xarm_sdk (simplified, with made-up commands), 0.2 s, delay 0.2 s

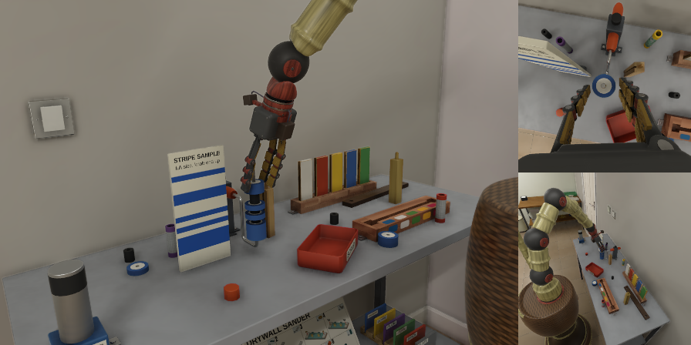R 577 297 185, 36 3 -93, 9 -100 1, 61. Camera -116 905 442, 72 -64 -25, -67 -74 -4
arm.set_servo_cartesian([577.3, 296.7, 184.7, 179.6, -21.3, 5.4])
arm.set_gripper_position(395)

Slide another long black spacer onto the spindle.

arm.set_servo_cartesian([533.3, 250.8, 176.1, 179.6, -21.6, 0.7])
arm.set_gripper_position(273)
